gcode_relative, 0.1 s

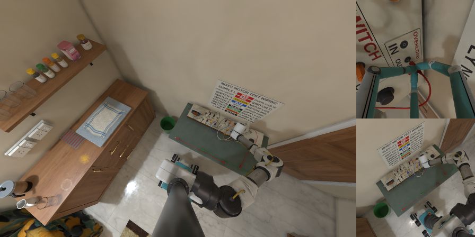R 717 -414 840, 48 -48 -73, 52 -51 68, 1, tips 0 -3 195, 8 1 197, -8 1 197. Base. Camera 32 19 1990, 37 20 -91, 46 -89 -1

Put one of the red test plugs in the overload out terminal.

G91 G1 X-0.5 Y0.2 Z-2.4 A0.0 B0.0 C0.0 S14.4
